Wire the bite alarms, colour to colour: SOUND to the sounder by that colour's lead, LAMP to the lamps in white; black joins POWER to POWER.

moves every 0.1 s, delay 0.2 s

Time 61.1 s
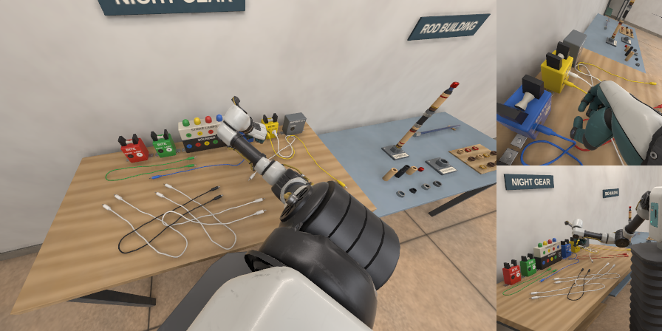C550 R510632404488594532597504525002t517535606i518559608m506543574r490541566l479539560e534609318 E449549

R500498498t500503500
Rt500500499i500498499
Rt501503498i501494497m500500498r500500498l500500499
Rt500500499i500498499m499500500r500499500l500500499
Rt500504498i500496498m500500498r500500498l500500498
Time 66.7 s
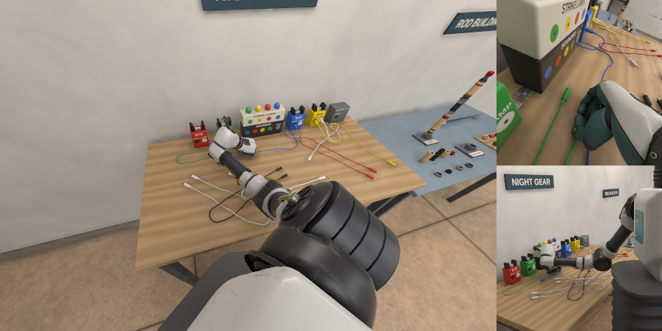C550 R499653403491594532596500528000t518538607i519556608m506543574r490540566l479539560e520615311 E449549

R507498478
R505497484
R503492492500502500500
R502484497501504500500t500494500i499506500
R503476498504511501500t500489500i499511500
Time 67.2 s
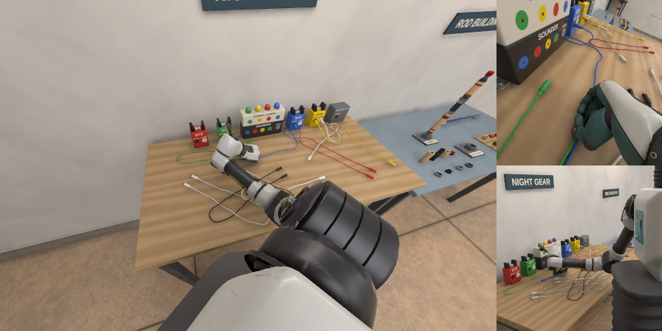C550 R503653393491594532596500528000t518538607i519556608m506543574r490540566l479539560e529619305 E449549

R505472498506515501500
R506474497505513501500
R505480498
R503489498
hold
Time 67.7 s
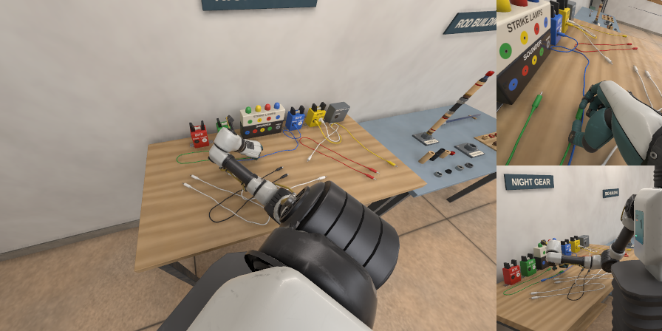C550 R505644392495592538599500513012t518528607i518566608m506543574r490540566l479539560e529618307 E449549

hold
R500498499
hold
R499498504500498500500t499498500i499501500
R498499512500494500500
R496500520501485500500
R496502525501474500500
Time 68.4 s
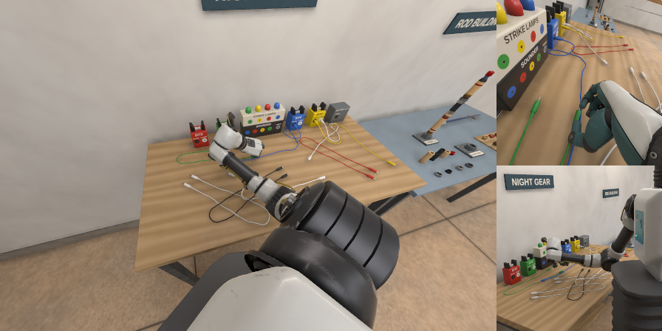C550 R506641392495592538599500512014t518527607i518567608m506543574r490540566l479539560e529617308 E449549

R496503526500466500500
R497503524500462500500
R497503522500461500500
R497505520501461500500
R496509521501465500500
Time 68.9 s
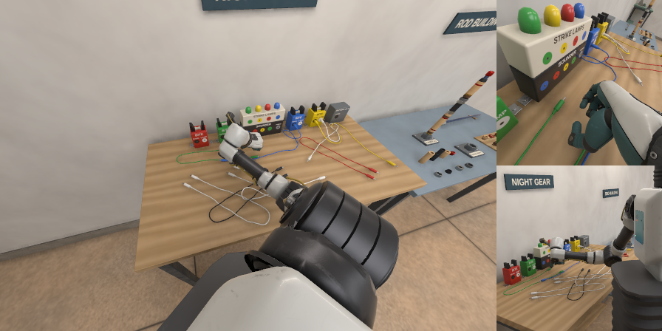C550 R504643404480592533586500551015t517525607i517568608m506543574r490540566l479539560e540613311 E449549

R495516522501472500500
R495520520500481501500
R496520513
R498514504500494500500
R501506498501491500500
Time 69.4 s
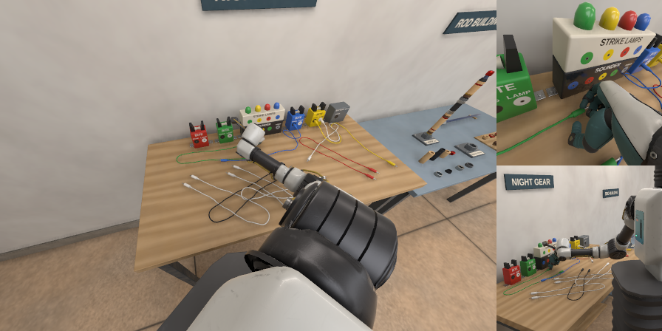C550 R501649413467592520550500587015t517525607i517568608m506543574r490540566l479539560e549608314 E449549

R504500495501485500500t500502499i500498499
R505499495500481500500t501506498i501494497m500500499r500500498l500500498
R504499495500479500500t501510497i502491496m500500497r500500497l501500497
R503499496500478500500t501510497i502490496m500500497
R502498496500478500500t500504499i500496499m500500497r500500497l501501497
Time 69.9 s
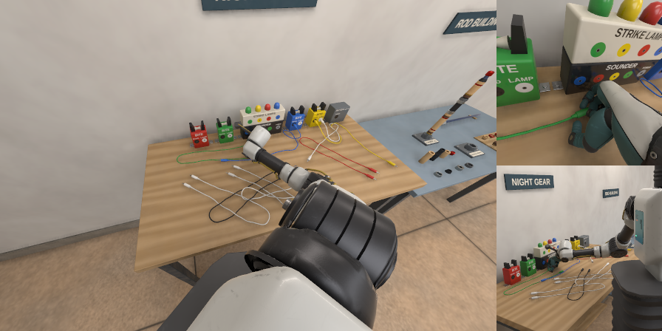C550 R502654414464592513533500594012t517528606i517566607m506543573r490540565l479539559e554606314 E449549

R502498496500479500500t500499500i500500501m500500497r500500497
R503497494500482500500t500497502i499502503m500500497l500500498
R506498491500487500500t500499502i500501502m500500497r500501497l500500498
R505498492500492500500t500496502i499505502m500500503r500500503l500499503
R502499496500494501500m500500506
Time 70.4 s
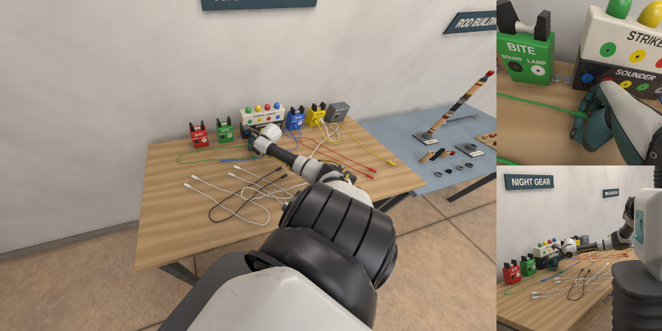C550 R503654411461592500499500600004t518533605i518560606m506543568r491540561l479540555e562598317 E449549

R499499500500496501500t499505500i500495500m500500507r499500506l500500505
Rt500505500i501495500
R499499500i501495500
Rt500499500i500499500
Rt500502498i500496497m500500499r500500499l500500499
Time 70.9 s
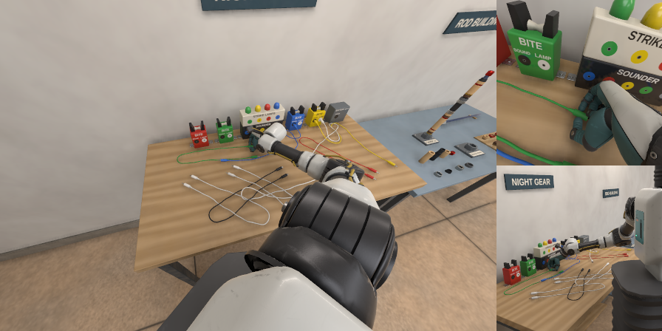C550 R504654410461592496489500599002t517534606i518560608m506543574r490541566l479539559e565594318 E449549

Rt501506496i502492495m500500497r500500497l500500497
Rt501510494i502490494m500500497l501500497
Rt501506497i501495498m500500497r500500497
Rt500503499i500496499m500500497r500500497l501501498
Rm500500497l501500498
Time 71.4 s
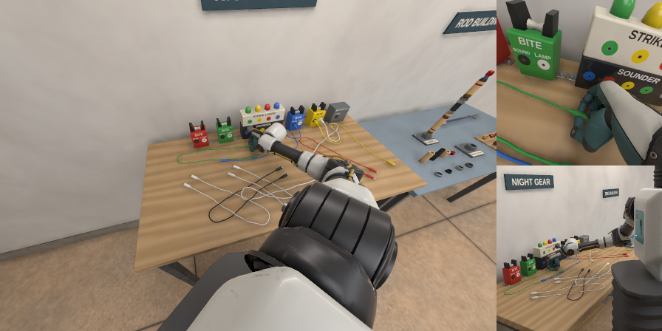C550 R504654410461592496489500599000t518535605i519557606m506543572r490541564l479539557e565594317 E449549

Rm500500497r500500497l500500498
Rm500500497l500500498
Rm500500497r500501497l500500498
R500498498
R501493496501502499500m500501498r500501498l500501498
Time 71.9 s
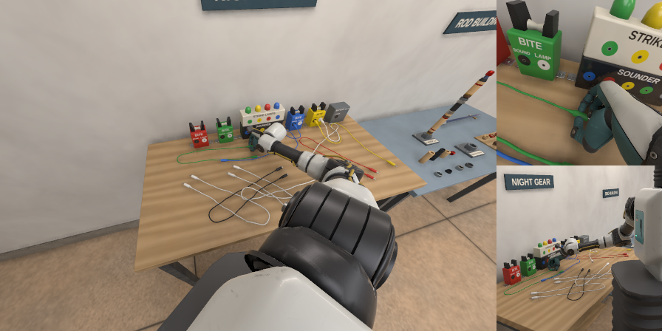C550 R504654410461592496489500599000t517535606i519557607m506543567r490540560l479540554e565594317 E449549

R502488493501505497500
R502484488500510496500
R502485484499516496500m500501499r500501499l500501499
R502488479498523497500t501505498
R502491477498528498500t501506498i501495498r500501499
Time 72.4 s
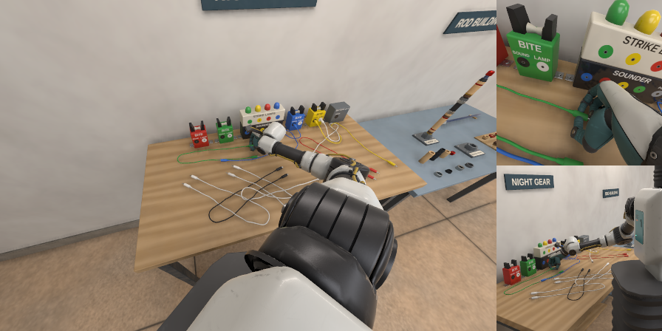C550 R505651408463593499495499600001t517535606i519557607m506544564r490542557l478541552e568592317 E449549

R504493474500533500500t501507497i501493497
R505495473501535501500t501508496i501492496
R507497471502536502500t502509495i502491495
R508498469502536503500t502510495i502491495
R509500465502537503500
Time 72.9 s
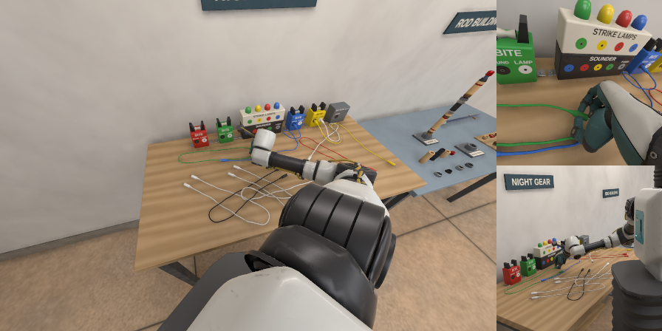C550 R507647398468594514540500592001t517535606i519557607m506545563r490543556l478542551e571594312 E449549

R509503463502536503500t502511495i502489495
R508509459501534502500
R507514458500529501500
R505515465499519500500
R504514476499509499500
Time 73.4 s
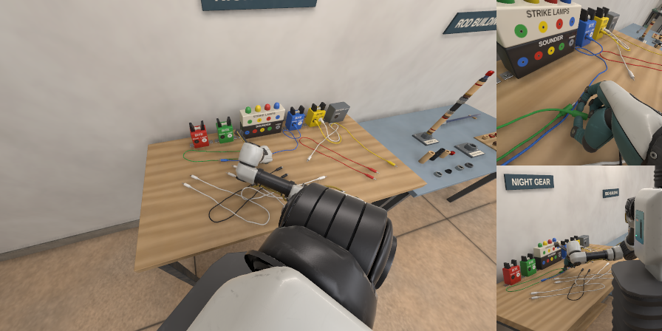C550 R512648383478592534584500554001t518535606i522556608m506545563r490543556l478542551e562611300 E449549

R502509487499503498500t502511494i498491494
Rt502507496i497495496m500500499
Rt502506497i497496497
Ri499496498
hold
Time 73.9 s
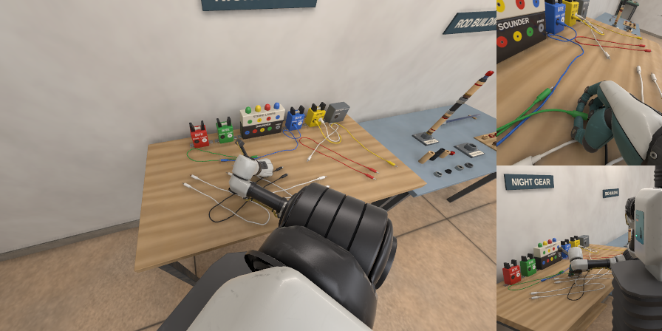C550 R514653373486592537592499538001t517535606i520556608m506545563r490543556l478542551e556619291 E449549

R499499499
hold
R499500499
hold
hold
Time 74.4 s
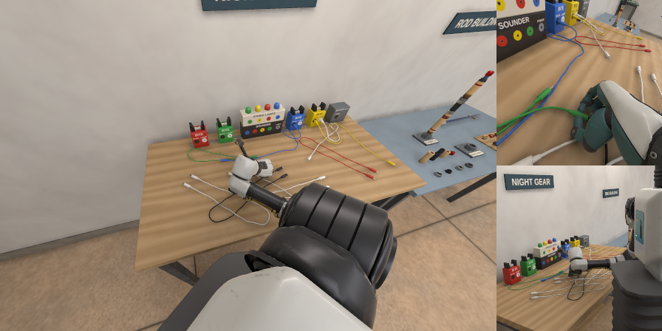C550 R514653373486592536592499538001t518535606i519557608m506545562r490543556l478542551e556619291 E449549

R499499500
hold
hold
Rt501503499i500497499
Rt500500501i500499500
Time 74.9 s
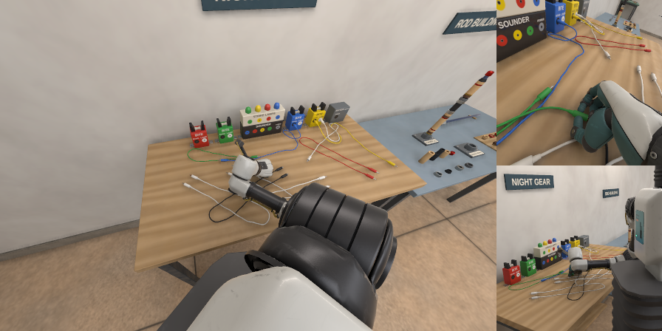C550 R514654373486592536592499538001t518535606i519557608m506545562r490543556l478542551e556619291 E449549

Rt500498500i500502500
Rt500496501i500504500
Rt500493501i499509499m500499503r500499502l500499501
Rt500493501m500499506r500497503l501497503
Rt499494501i499504500r500498506l500499504
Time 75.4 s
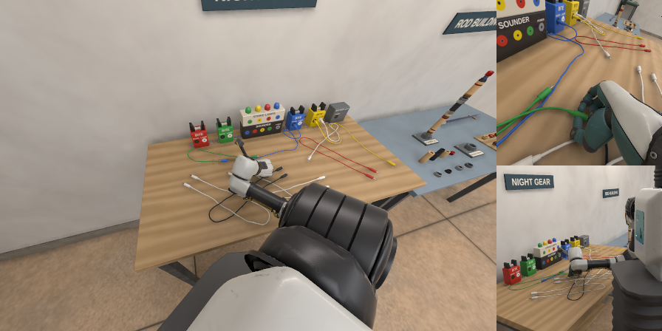C550 R514654373486592536592499538005t518533606i518559608m506545562r490543556l478542551e556619291 E449549

Rt499496499m500500506r500499504l501499503
R499494500500498500500m500500506r500500503l500501504
R500485500500495500500m500500505r500500502
R498477504497487498500t500502501r500500502l500500503
R493475509494478495500t500503501r500500502
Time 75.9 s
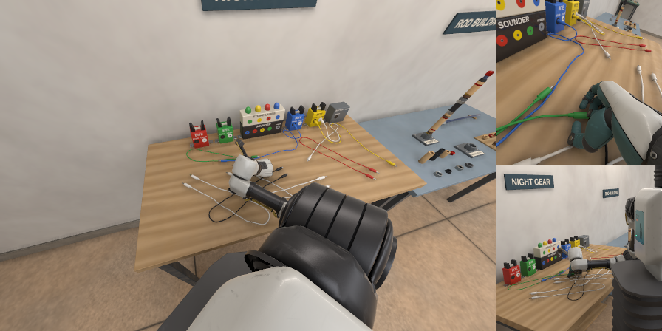C550 R514653373485592536592500539015t517525606i517566608m506544571r490540562l478540556e556619291 E449549

R487477514491471493500t500503500r500500502
R482481516489468492500m500500501r500500502l501500501
R480485515488467492500
R480489514487467492500l500499501
R481492512486467493500
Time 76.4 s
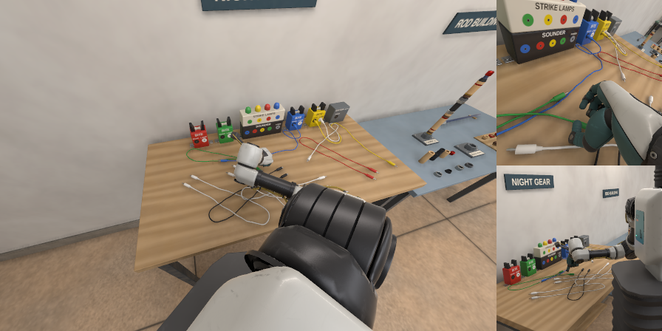C550 R510644377482596520573499569012t517528606i517566608m506544574r490540565l478540559e566607303 E449549

R483495510486468494500
R486496508486467495500
R488497507486467495500
R491497505487467496500
R494498503487467497500
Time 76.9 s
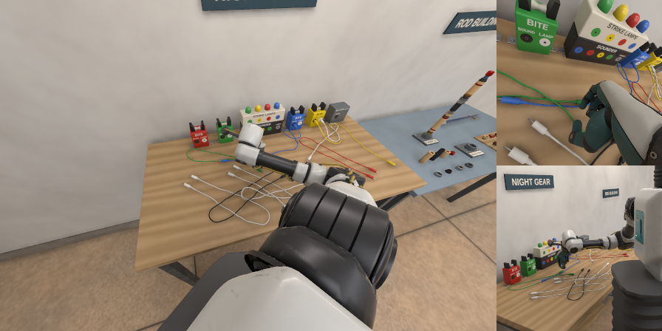C550 R503641381491599489528513595012t517528606i517566608m506544574r490540566l478539560e566597314 E449549

R498498501487466498500
R500499499487466500500
R501499498488466502500
R503499497489466504500
R504498497490466505500
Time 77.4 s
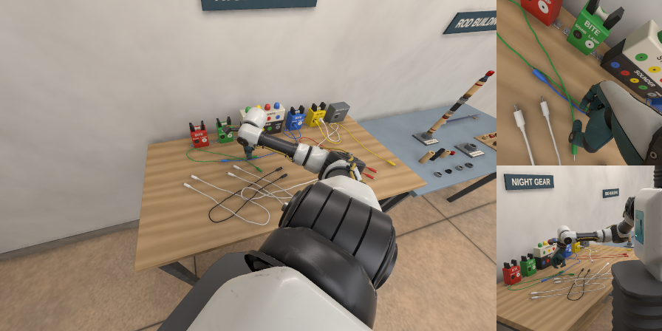C550 R501641382508594467475534591012t517528606i517566608m506544574r490540566l478539560e565589321 E449549

R505498496491466507500
R505497495492466509500
R506497494493467510500
R506497494494467512500
R507497494496467513500
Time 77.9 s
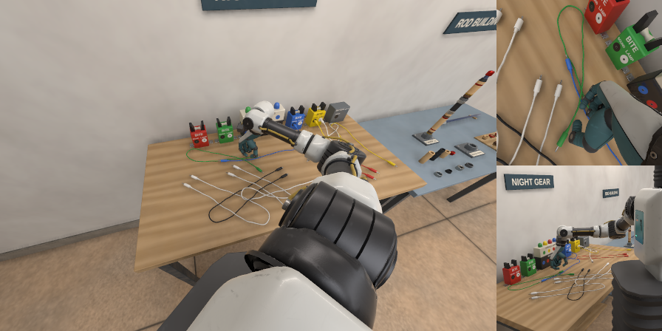C550 R504641380520589460429542557012t517528606i517566608m506544574r490540566l478539560e564584325 E449549

R507497494497467515500
R507496494498467515500
R507498493498467516500
R508499494499467516500
R508501496499469516500
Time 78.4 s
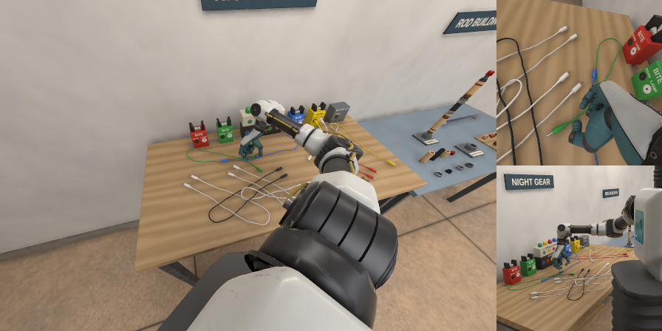C550 R507640378521591465404525508012t517528606i517566608m506544574r490540566l478539560e562583327 E449549

R507503498499471514500
R504505500499478510500
R501507501498486505500
R500505501498494501500
R499502500
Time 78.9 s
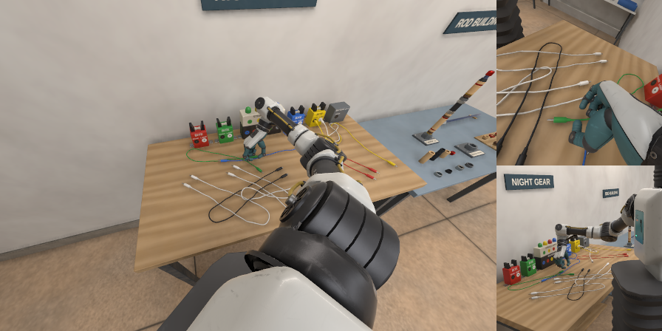C550 R510641377514595472408502461012t517528606i517566608m506544574r490540566l478539560e552587330 E449549

R500499499
hold
hold
hold
hold
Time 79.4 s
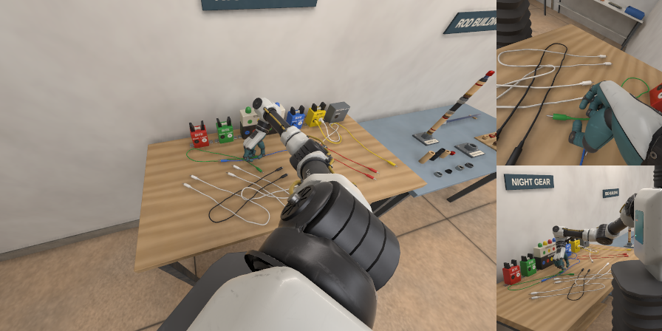C550 R510643378514595471410500456012t517528606i517566608m506544574r490540566l478539560e547589331 E449549

R501497498
hold
hold
R500498498
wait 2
R503503492499499500500
R506508487499497499500
R508516482498496499500
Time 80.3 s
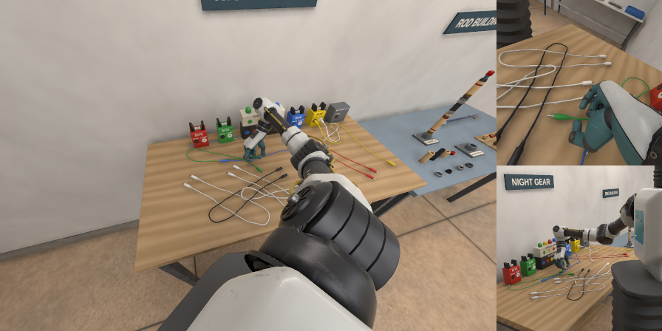C550 R510643378514595471410500456012t517528606i517566608m506544574r490540566l478539560e547589330 E449549

R509521482498496499500
R506522485498498499500
R504517491
R501509496
hold
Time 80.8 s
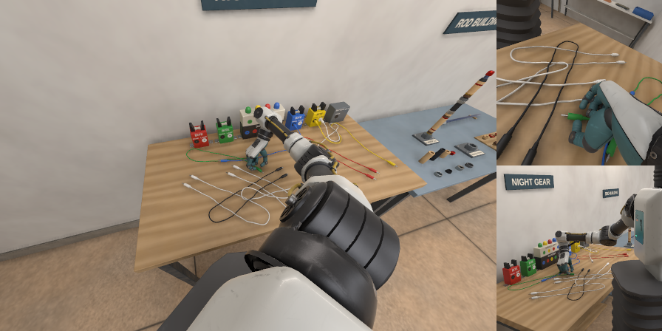C550 R514651372517593469412500452012t517528606i517566608m506544574r490540566l478539560e550592328 E449549

hold
Rt500505500i500495500
hold
Ri501495500
Ri501495500
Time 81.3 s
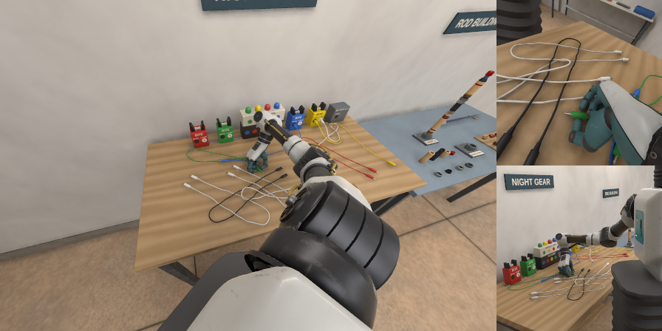C550 R514654371517593469412500452008t517530606i518563608m507544574r490540566l478539560e549593327 E449549

Ri501495500
Rt500502500i500495500
Rt500501499i500498499
Rt501508496i501493495m500500497r500501498l501501498
Rt502514492i503487491r500500497
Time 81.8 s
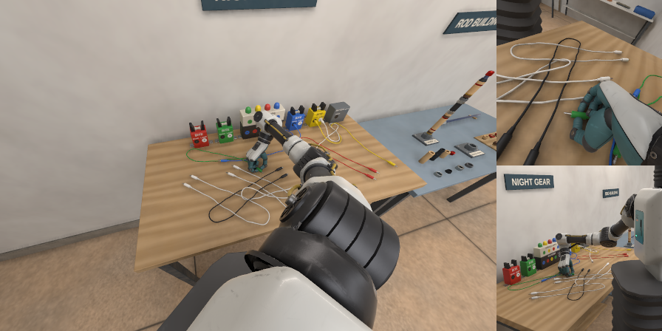C550 R514654371517593469412500452003t518533606i518557608m507544574r490540566l478539560e549593327 E449549

Rt501511494i502490494m500500497r500500497l501501497
Rt500508497i501493498m500500497r500500497
Rt500507498i501494499m500500497r500500497l500500498
Rt500507497i501494498m500500497r500500497l500500498
Rt500509496i501492496m500500497r500500497l500500498
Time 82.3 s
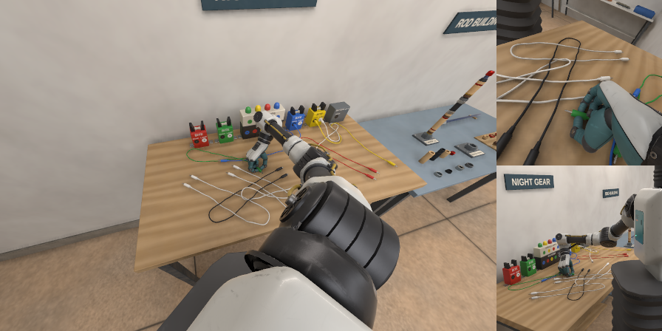C550 R514654371517593469412500452001t518534606i519556607m507544570r490540562l479540556e549593327 E449549

Rt501511494i502490494m500500497l500501498
Rt501509495i502492495m500500497r500501497l500501498
R500493499t501510494i502491495m500500497l500501498
R500482501499500500500t500506497i501495498m500500497l500501498
R501465504499501500500t500505497m500501498r499501499l500501498
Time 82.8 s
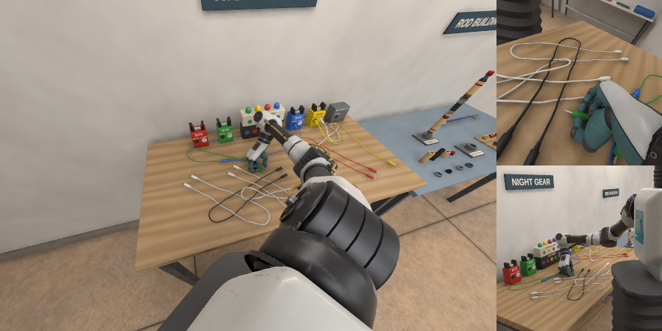C550 R514654371517593469412500452000t518535606i519556607m507544565r491541558l479541553e549593327 E449549

R501447507499503499500i500496498
R502435511499509495500r499501499
R501432515499517490500r500502499
R499441518500525486500i501494497
R495454519501529484500t500504498i501496498
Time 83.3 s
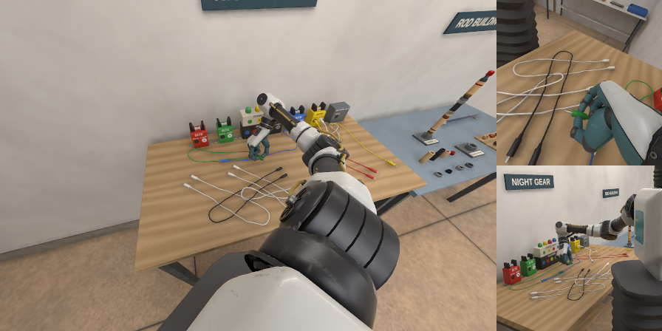C550 R515633375519592466409503458001t518535606i519557607m507545563r490542556l478542551e555585330 E449549

R492468519501532483500
R490479518501533483500
R490487517502534483500
R490492516502533484500t500505497i500495498
R493494516503533485500t500504498
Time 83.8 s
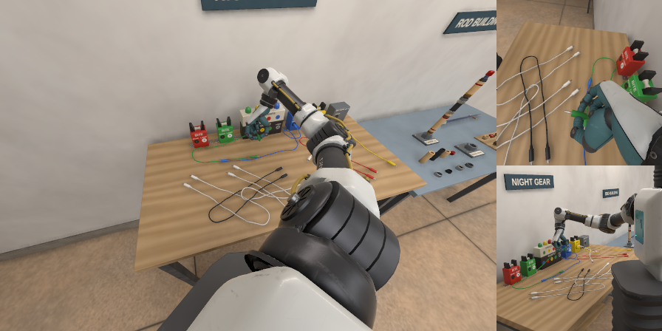C550 R512616384523587456404529506002t518534606i519557607m507545563r490543556l478542551e556576333 E449549

R494496516504534486500
R497498516505534486500i501496498
R499499516506535487500
R501500516506534488500
R503501516507535489500
